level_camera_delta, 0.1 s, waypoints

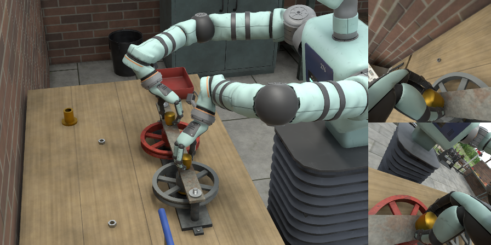R -39 856 1378, 0 100 0, 86 0 -51, 29, tips 14 18 104, 16 60 105, 3 59 105. L 7 855 1163, 0 100 0, 64 0 77, 28, tips 14 -18 105, 18 -60 106, 2 -58 106. Base. Camera 970, 0 53 85, 100 0 0

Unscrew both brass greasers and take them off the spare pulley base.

R499500500500547500505t501497500i499505500m500504500 L501501500500547500505t500504499i500496499m500496499 B500501500
